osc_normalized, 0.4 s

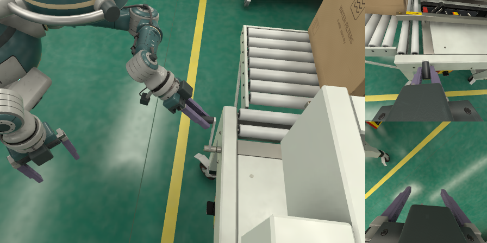R 348 4 704, 0 0 -100, 0 -100 0, 80. L 457 371 682, 58 42 -70, 70 -70 17, 19. Camera 703 76 1286, -40 35 -85, 63 78 3

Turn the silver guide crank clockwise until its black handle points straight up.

[0.000, 0.000, 0.000, 0.000, 0.000, 0.000, -1.00, 0.096, -0.099, 0.019, 0.000, 0.000, 0.000, 0.70]
